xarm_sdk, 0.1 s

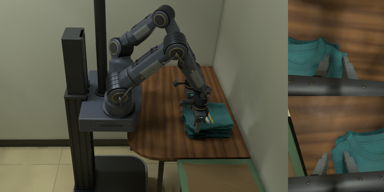R 452 -186 85, 0 0 -100, -1 100 0, 36. L 438 4 84, 0 0 -100, 0 100 0, 32. Base. Camera 118 -1476 1163, 4 82 -57, 100 -3 3
right.set_servo_cartesian([452.3, -186.4, 84.9, 179.8, 0.0, -179.7])
right.set_gripper_position(281)
left.set_servo_cartesian([437.5, 3.9, 83.8, -179.9, 0.3, 179.9])
left.set_gripper_position(246)
base.move(0.0, 0.0, 0.0)

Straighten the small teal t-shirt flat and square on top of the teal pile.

right.set_servo_cartesian([452.4, -185.1, 85.0, 179.8, 0.0, -179.7])
right.set_gripper_position(250)
left.set_servo_cartesian([437.4, 3.3, 83.1, -180.0, 0.2, 179.9])
